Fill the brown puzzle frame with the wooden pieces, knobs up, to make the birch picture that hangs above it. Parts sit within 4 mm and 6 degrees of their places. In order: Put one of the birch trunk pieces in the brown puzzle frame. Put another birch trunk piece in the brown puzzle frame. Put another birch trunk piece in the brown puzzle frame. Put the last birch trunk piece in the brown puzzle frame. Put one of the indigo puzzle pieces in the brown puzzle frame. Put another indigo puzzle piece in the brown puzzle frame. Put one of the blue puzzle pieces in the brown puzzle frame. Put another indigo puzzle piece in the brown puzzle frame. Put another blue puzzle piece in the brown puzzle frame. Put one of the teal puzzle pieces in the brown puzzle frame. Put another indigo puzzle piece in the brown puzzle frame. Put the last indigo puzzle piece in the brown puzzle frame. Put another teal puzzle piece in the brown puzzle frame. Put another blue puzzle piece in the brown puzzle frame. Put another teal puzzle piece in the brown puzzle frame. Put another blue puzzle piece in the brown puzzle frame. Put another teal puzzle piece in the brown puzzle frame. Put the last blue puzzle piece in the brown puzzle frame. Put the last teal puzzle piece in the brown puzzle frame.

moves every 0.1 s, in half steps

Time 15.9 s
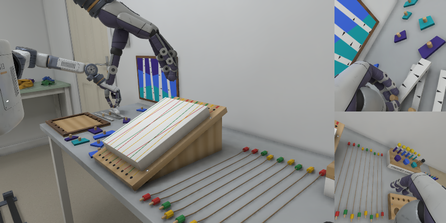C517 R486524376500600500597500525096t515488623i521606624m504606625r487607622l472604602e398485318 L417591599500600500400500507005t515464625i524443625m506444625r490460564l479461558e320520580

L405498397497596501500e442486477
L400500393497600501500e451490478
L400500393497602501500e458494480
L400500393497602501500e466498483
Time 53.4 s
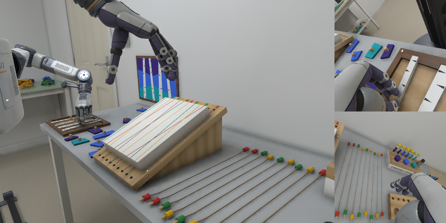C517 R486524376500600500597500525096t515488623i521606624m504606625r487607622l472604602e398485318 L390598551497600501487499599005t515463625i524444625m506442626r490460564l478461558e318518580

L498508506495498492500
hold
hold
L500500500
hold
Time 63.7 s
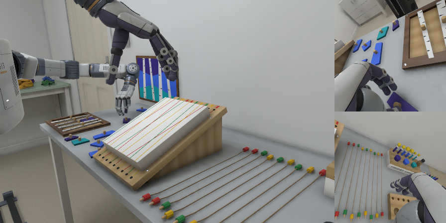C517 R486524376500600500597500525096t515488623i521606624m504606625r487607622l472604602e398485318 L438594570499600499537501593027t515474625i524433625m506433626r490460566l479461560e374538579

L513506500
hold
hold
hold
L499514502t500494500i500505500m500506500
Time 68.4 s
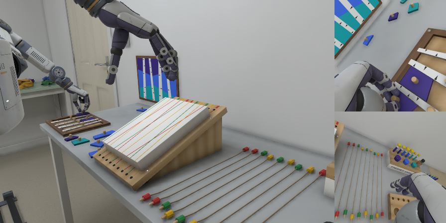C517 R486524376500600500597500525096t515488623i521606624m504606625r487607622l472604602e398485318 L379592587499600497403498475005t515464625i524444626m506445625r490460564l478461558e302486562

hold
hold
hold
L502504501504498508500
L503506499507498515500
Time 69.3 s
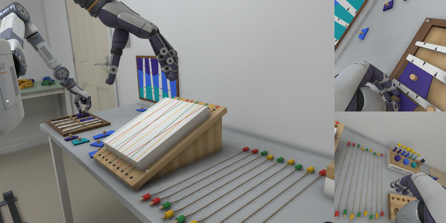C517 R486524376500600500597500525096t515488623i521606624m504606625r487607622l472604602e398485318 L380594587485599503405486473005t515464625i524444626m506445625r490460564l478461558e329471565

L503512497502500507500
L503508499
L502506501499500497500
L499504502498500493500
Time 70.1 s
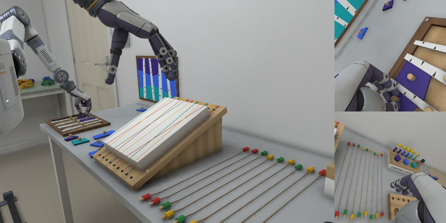C517 R486524376500600500597500525096t515488623i521606624m504606625r487607622l472604602e398485318 L380598587490599500404490473005t515465625i524444626m506445625r490460564l478461558e322477567

hold
hold
hold
hold
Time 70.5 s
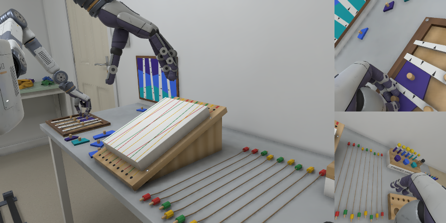C517 R486524376500600500597500525096t515488623i521606624m504606625r487607622l472604602e398485318 L380598587492600500404492473005t515465625i524444626m506445625r490460564l478461558e319479567

L500502500t501498499
Lt500499500i500501500
Lt500502500i500498500m500498500
L500496500t500504500i500496500m500496500
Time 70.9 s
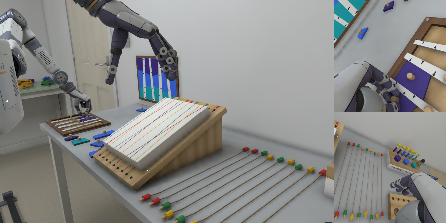C517 R486524376500600500597500525096t515488623i521606624m504606625r487607622l472604602e398485318 L380598587492600500404492473006t514466625i524444626m506445625r490460564l478461558e319479567

L500478500t500507500i501491500m500492500
L504460501t500508500i500489500m500489500r500500501l500500501
L519464507500502500500
L541484517498504499500t501502500r500500502l501500502
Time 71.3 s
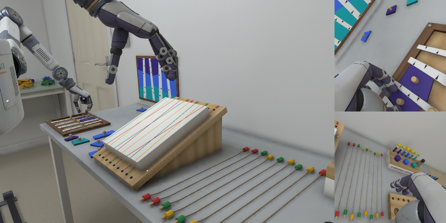C517 R486524376500600500597500525096t515488623i521606624m504606625r487607622l472604602e398485318 L381593587492600500404492474025t514474625i524434626m506434625r490460565l478461558e316477564

L581498536499508497500e531532537
L613502552499512496500e549550552
L632502559499514496500
L631502556499514496500
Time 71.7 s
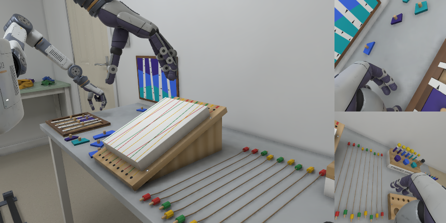C517 R486524376500600500597500525096t515488623i521606624m504606625r487607622l472604602e398485318 L401593596493600499402493481026t515474625i524432626m506432625r490460566l479461560e324487573

L628498553502514494500
L623498549502514494500
L607500545502512494500e521662535
Re502502501 L585500542499508496500e512696519
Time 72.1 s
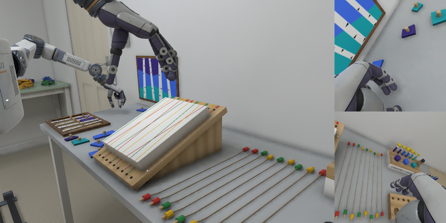C517 R486524376500600500597500525096t515488623i521606624m504606625r487607622l472604602e398485318 L425593605496600500401496490026t515474625i524432626m506432625r490460566l479461560e331512582

L574498537499506496500e532700501
L579496535501508496500e571674487
L596500541501510496500e620654474
L611502545501512496500e660618465
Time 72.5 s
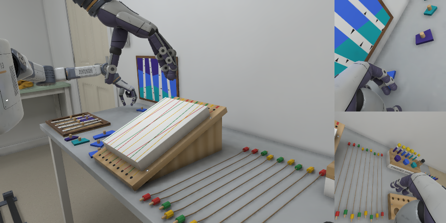C517 R485524376500600500597500525096t515488623i521606624m504606625r487607622l472604602e398485318 L440593614499600500400499495026t515474625i524432626m506432625r490460566l479461560e343548581

L600510534501512498500e648564467
L573514522501510498500
L538510514
hold
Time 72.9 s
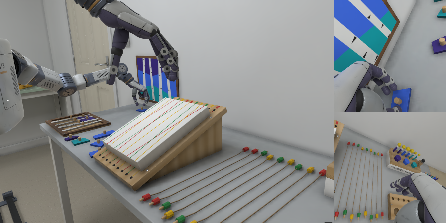C517 R486524376500600500597500525096t515488623i521606624m504606625r487607622l472604602e398485318 L456595618500600499400500502026t515474625i524432626m506432625r490460566l479461560e366556575

hold
L499498502503500499500
hold
hold
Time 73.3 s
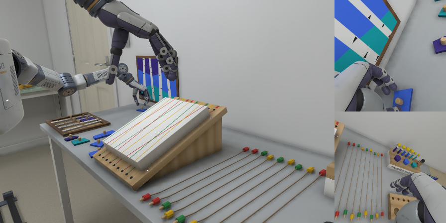C517 R486524376500600500597500525096t515488623i521606624m504606625r487607622l472604602e398485318 L456595619500600500400500502026t515474625i524432626m506432625r490460566l479461560e366556575

L500500500
L500506500t500493500i500506500m500504501
L500520500
L500530500i500506500m500505501
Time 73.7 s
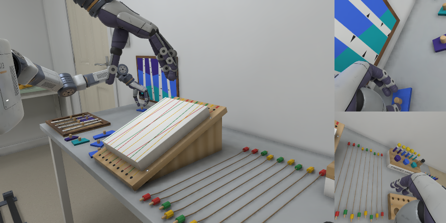C517 R486524376500600500597500525096t515488623i521606624m504606625r487607622l472604602e398485318 L456597619500600500400500502017t515468625i524437626m506436626r490460566l479461560e366556575

L500528500t500498499i500502499m500501499
L500518500t500498499i500502499m500502499r500500499l500500499
L501508498t499500500i500501500m500503500r500499500l499500500
Lm500503500l499500500
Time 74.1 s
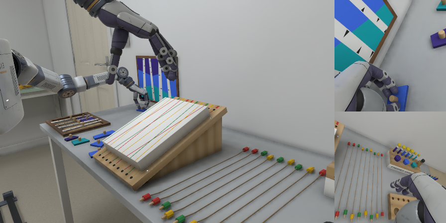C517 R486524376500600500597500525096t515488623i521606624m504606625r487607622l472604602e398485318 L456601619500600500400500501013t515466624i524439625m506439625r490460566l478461559e366558574

L500500500t500501500r500500501l500500501
Ll501500500
Lt500495500i500505500m500505500
Lt500496500i500506500
Lt500496500i500506500m500505500
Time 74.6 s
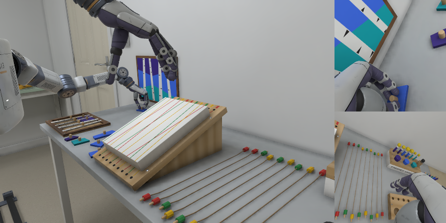C517 R486524376500600500597500525096t515488623i521606624m504606625r487607622l472604602e398485318 L456601619500600500400500501006t515465625i524444626m506443626r490460567l479461560e366558574

Lt500501500i500506500m500500499
Lt500497499i499501499m500502499r500500499
Lr500500498l500500499
L500498500t500496499m500503500
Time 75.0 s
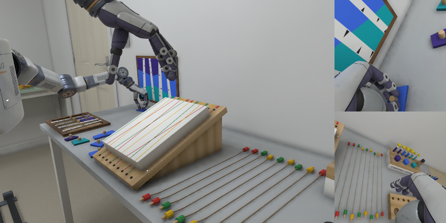C517 R486524376500600500597500525096t515488623i521606624m504606625r487607622l472604602e398485318 L456601619500600500400500501006t515465624i523445625m507443625r490460565l479461559e366558574

L500480500r500500498l500500498
L500458500i500501500m500502499
L500450500
L500458500
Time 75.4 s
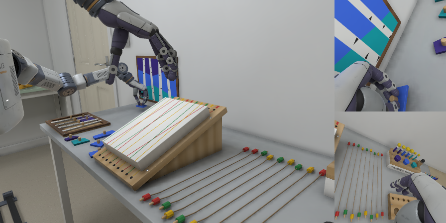C517 R486524376500600500597500525096t515488623i521606624m504606625r487607622l472604602e398485318 L456593619500600500400500501006t515464624i524445625m507443626r490460564l479461557e366556575

L500476500
hold
hold
hold
L482500491500512500500
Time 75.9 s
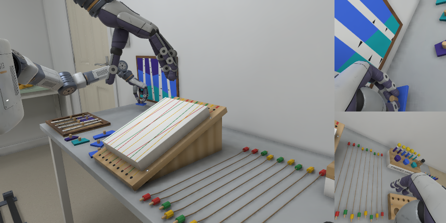C517 R486524376500600500597500525096t515488623i521606624m504606625r487607622l472604602e398485318 L456591619500600500400500501006t515464624i524445625m507443625r490460564l479461557e366555576

L458500480500526500500
L419500464500548500500
L387500448500566500500
L369500439498578499500
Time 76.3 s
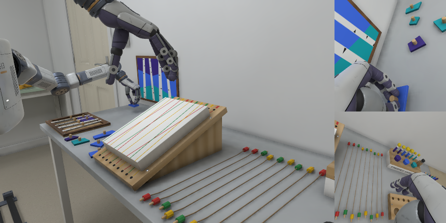C517 R486524376500600500597500525096t515488623i521606624m504606625r487607622l472604602e398485318 L442591613500600501405500530006t515464624i524445625m507443626r490460564l479461557e353555578

L366498436498580499500
L368500437498582499500
L368500437498582499500
L367500439497582501500
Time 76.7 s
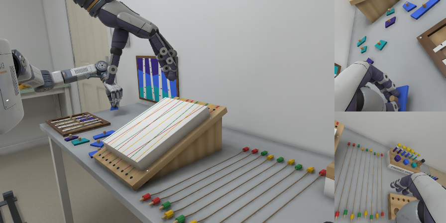C517 R486524376500600500597500525096t515488623i521606624m504606625r487607622l472604602e398485318 L416591600502600500435501576006t515464624i524445625m507443625r490460564l479461557e334550579

L367500439497580501500
L367500439497580501500
L369502439497580501500e434518472
L371500440499578502500e429494474
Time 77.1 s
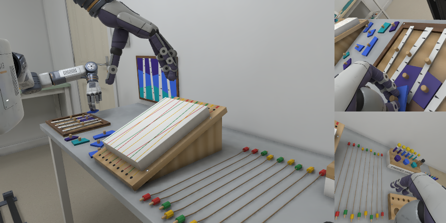C517 R486524376500600500597500525096t515488623i521606624m504606625r487607622l472604602e398485318 L390591588502600499483501599006t515464624i524445625m507443625r490460564l479461557e320552574

L371500440499578504500e422472476
L394504451497562503500e435468480
L429508468497544503500e456474486
L464508483497524501500e477486492
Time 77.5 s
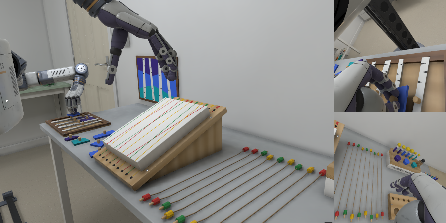C517 R486524376500600500597500525096t515488623i521606624m504606625r487607622l472604602e398485318 L369592579501600498526501597006t515464624i524445625m507443625r490460564l479461557e307547570

Le492488499
hold
hold
hold
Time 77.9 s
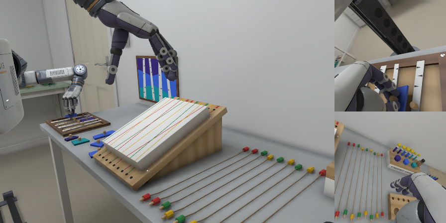C517 R486524376500600500597500525096t515488623i521606624m504606625r487607622l472604602e398485318 L367592578500600498530502595006t515464624i524445625m507443625r490460564l479461557e306546570

L499516502490500503500
L497528503484500503500
L499528504486500503500
L501516504
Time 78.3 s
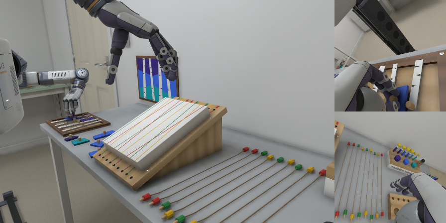C517 R486524376500600500597500525096t515488623i521606624m504606625r487607622l472604602e398485318 L367596578499599490530510595006t515464624i524445625m507443625r490460564l479461557e307545571

L502506505500500500500
L501504504503500499500
L501506503507500498500
L501508498511500500500
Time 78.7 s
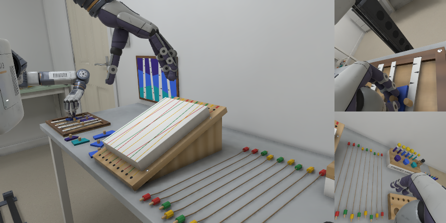C517 R486524376500600500597500525096t515488623i521606624m504606625r487607622l472604602e398485318 L367597579499600491530509595006t515464624i524445625m507443625r490460564l479461557e308545571

L499510496513500500500
L499510496511500500500
hold
L501502498
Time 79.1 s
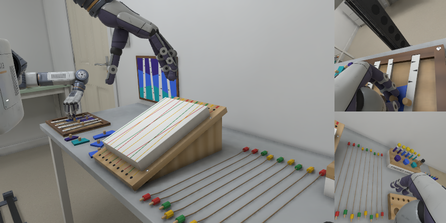C517 R486524376500600500597500525096t515488623i521606624m504606625r487607622l472604602e398485318 L367599579499600498530502595005t515464624i524445625m507443625r490460564l479461557e306546570

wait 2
L500502500t500498500m500501500
Lt500499500i500499500m500500501
Lt500502500i500498500m500498500
L500496500t500504500i500495500m500495500
L500476500t500511500i500488500m500489499r500500501l500500501
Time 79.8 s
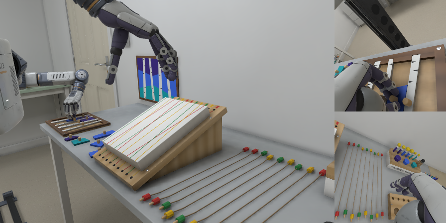C517 R486524376500600500597500525096t515488623i521606624m504606625r487607622l472604602e398485318 L367599579499600498530502595009t515466625i524443625m507441626r490460564l479461557e306546570

L503458499500498500500t500509500
L517462500500490500500t500505500m500494500r500500502l500500502
L540480502499480502500i500498500
L580494503500464500500
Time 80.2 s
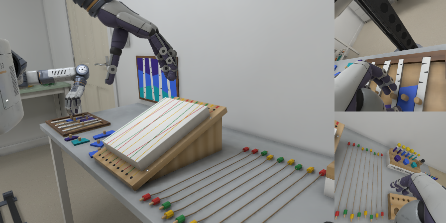C517 R486524376500600500597500525096t515488623i521606624m504606625r487607622l472604602e398485318 L373593579499600498521502598027t515474625i524433625m507432625r490460566l479461559e308546571

L613500505502448501500e555462537
L632500506502438501500e564448540
L637500505500436500500e568434540
L637500503501436498500e572426535
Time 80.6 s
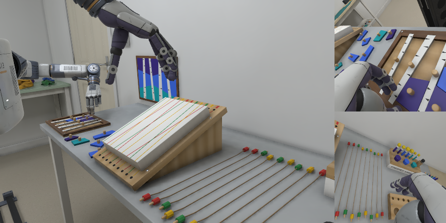C517 R486524376500600500597500525096t515488623i521606624m504606625r487607622l472604602e398485318 L395593579499600498486502599026t515474625i524433625m507432625r490460566l479461559e321536579

L635500504501436496500e574412529
L634498506503434497500e584402522
L634500506503436499500e595406513
L635502504501436498500
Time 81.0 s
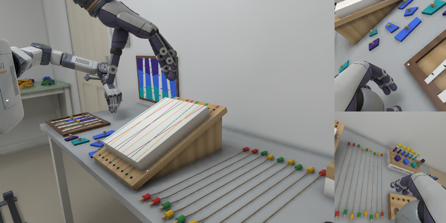C517 R486524376500600500597500525096t515488623i521606624m504606625r487607622l472604602e398485318 L421592580499600499445500584026t515474625i524433625m507432625r490460566l479461559e338517584

L637502503501436498500
L635502504501436498500
L637500503503436499500
L637500503503436499500
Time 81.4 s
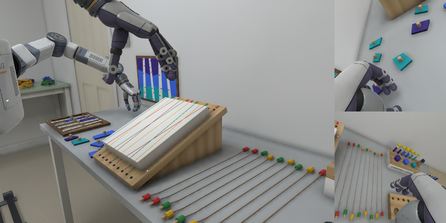C517 R486524376500600500597500525096t515488623i521606624m504606625r487607622l472604602e398485318 L451593581499600499412500548026t515474625i524433625m507432625r490460566l479461559e359506582

L633502504503438497500
L602510501501452496500
L568516501501468498500
L533514502501482498500
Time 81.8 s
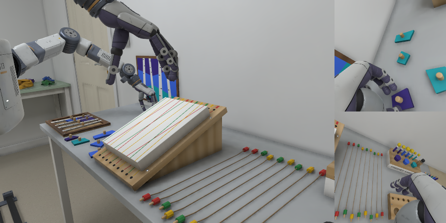C517 R486524376500600500597500525096t515488623i521606624m504606625r487607622l472604602e398485318 L469594581500600499402500520026t515474625i524433625m507432625r490460566l479461559e378502576

L513508500
hold
hold
hold
L500514500t500493500i500505500m500506500
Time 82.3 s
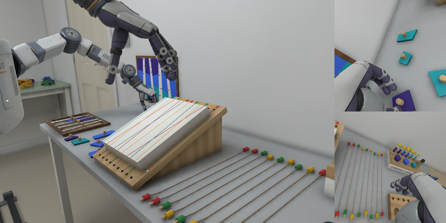C517 R486524376500600500597500525096t515488623i521606624m504606625r487607622l472604602e398485318 L470595581501600500402501519026t515474625i524433625m507432625r490460566l479461559e379502575

L500528500
L498532499i500505500m500506500e513514498
L500524500t500497499i500501500m500502499e517502494
L500512500t500498499i500501500m500501499r500500499l500500499
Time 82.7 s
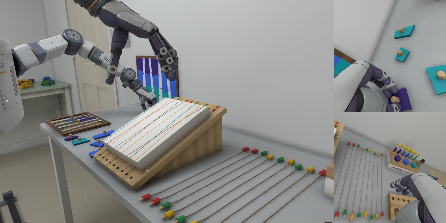C517 R486524376500600500597500525096t515488623i521606624m504606625r487607622l472604602e398485318 L470600581501600500402501519014t515467625i524438625m507438625r490460566l479461559e381504575

Lt500499500i500502500m500501500r499500500l501500500
Lt500501500i500502500
Lr500500501l500500501
hold
Lt500496500i500505500m500505500
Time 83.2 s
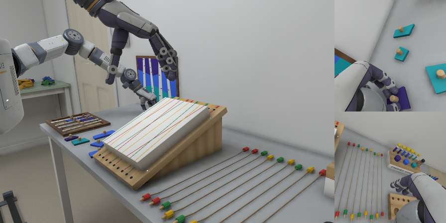C517 R486524376500600500597500525096t515488623i521606624m504606625r487607622l472604602e398485318 L470601581501600500402501519013t515467624i524440625m507439625r490460566l478461560e382504575

hold
Li500505500m500505500
Lt500501500i500506500m500501500
Lt500498499i500502499m499502499r500500499
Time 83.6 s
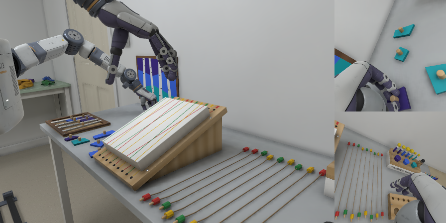C517 R486524376500600500597500525096t515488623i521606624m504606625r487607622l472604602e398485318 L470600581501600500402501519006t515466625i524445626m507443626r490460566l478461560e382504575

L500502500l501500499
L500490500i499499499r500500498l501500498
L500466500
L500450500e480474501
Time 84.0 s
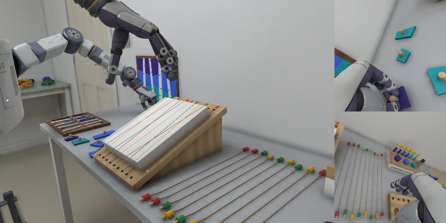C517 R486524376500600500597500525096t515488623i521606624m504606625r487607622l472604602e398485318 L470598581501600500402501519006t515465624i524445625m506444625r490460565l479461558e381503575

L501452498r500499499e482480502
L498468499499500502500e486490503
L500484500
hold
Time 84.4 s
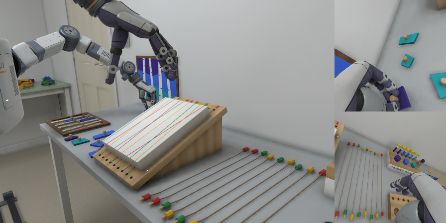C517 R486524376500600500597500525096t515488623i521606624m504606625r487607622l472604602e398485318 L470591581500600500402500519006t515465624i523444625m506444625r490459564l479461558e379500575

hold
hold
L485500495500514500500
L466500488500534500500
L432502475500564500500
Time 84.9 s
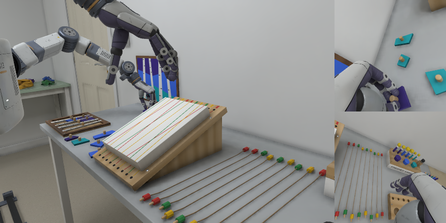C517 R486524376500600500597500525096t515488623i521606624m504606625r487607622l472604602e398485318 L467591580500600500404500528006t515465624i523444625m506444625r490459564l479461558e375502577

L406502466500588500500
L391500460501602498500
L390498458501606498500e457522514
L392500458500608500500e473504505
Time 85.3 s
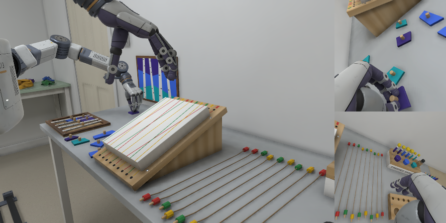C517 R486524376500600500597500525096t515488623i521606624m504606625r487607622l472604602e398485318 L447591573501600501440500580006t515465624i523444625m506444625r490459564l479461558e363509582

L391500456499608502500e485492501
L388500457499608502500e485492501
L390500458499608502500e487488500
L389500460499608502500e488480498
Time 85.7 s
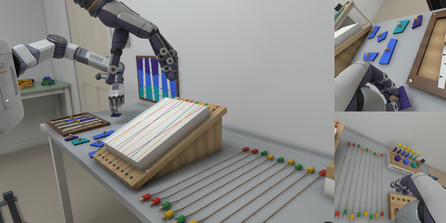C517 R486524376500600500597500525096t515488623i521606624m504606625r487607622l472604602e398485318 L426591564502600500509499600006t515465624i523444625m506444625r490459564l479461558e359508582

L393500461499602502500e488480498
L415504469499580502500
L444508479499554502500
L472508490499528502500
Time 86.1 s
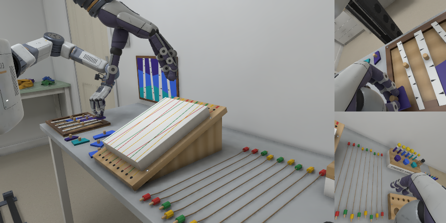C517 R486524376500600500597500525096t515488623i521606624m504606625r487607622l472604602e398485318 L409592558502600499561499579006t515465624i523444625m506444625r490459564l479461558e356506582

hold
hold
hold
hold
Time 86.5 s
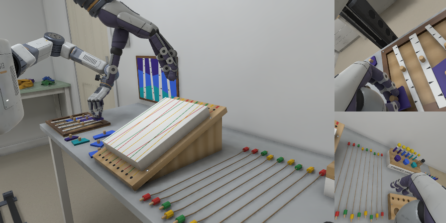C517 R486524376500600500597500525096t515488623i521606624m504606625r487607622l472604602e398485318 L408592558502600499564500577006t515465624i523444625m506444625r490459564l479461558e356506582

L498514499489502500500
L496528501480504501500
L497528501
L499518502
